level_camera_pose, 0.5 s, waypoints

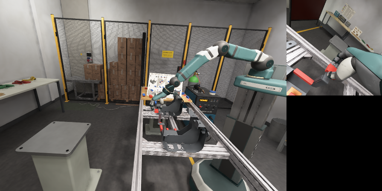R 119 388 792, 0 100 -7, -100 0 1, 23, tips 15 29 124, 21 66 125, 4 67 125. Base. Camera 517, 2 34 94, 100 -5 0
R530597448500600493400500501023t500500500i500500500m500500500 B500500500

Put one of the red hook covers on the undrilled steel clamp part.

R530599448500600493400500501008t503519494i499488496m500493497
